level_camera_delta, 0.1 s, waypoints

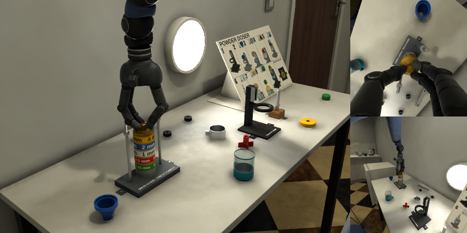R -94 426 919, 0 100 0, -97 0 25, 9, tips 0 -16 176, 15 16 178, -15 15 178. Base. Camera 604, -1 41 91, 100 2 0

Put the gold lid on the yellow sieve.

R500504500501499499491t500505498i500495498m500497499 B500500500
